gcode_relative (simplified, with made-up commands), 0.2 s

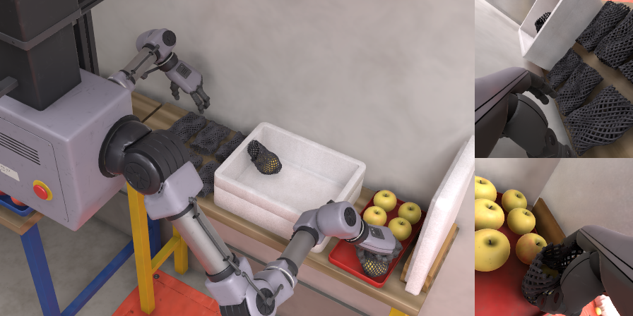R 442 -577 64, 8 -9 -99, 67 -73 12, 49, tips 15 15 124, 23 77 125, 5 81 125, -11 40 66, -27 37 59. L 650 130 102, 26 0 -97, 0 100 0, 81, tips 15 1 125, 25 -95 125, 5 -95 126, -11 -40 65, -27 -37 59. Base. Camera -650 -794 1376, 63 36 -69, 53 -85 3

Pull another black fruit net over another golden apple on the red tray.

T1 G91 G1 X0.7 Y-0.9 Z-8.3 A0.0 B0.0 C0.0 S45.7
T1 M100 (thumb) 1.0 1.2 0.5
T1 M100 (middle) 0.0 -2.8 0.6
T2 G91 G1 X0.0 Y0.0 Z0.0 A0.0 B0.0 C0.0 S81.5
